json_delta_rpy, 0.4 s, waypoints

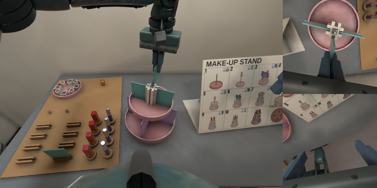R 302 -351 319, -1 -1 -100, -16 -99 1, 110. L 482 -54 256, 1 0 -100, 36 93 0, 3. Base. Camera 111 0 498, 71 0 -70, 0 -100 0

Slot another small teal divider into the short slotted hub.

{"right": {"position": {"x": 0.2, "y": -0.1, "z": -0.1}}, "left": {"position": {"x": -2.6, "y": 0.9, "z": -46.7}, "grip": 0.00}, "base": {"forward": 0.1, "left": 0.0, "turn_left": 0.0}}
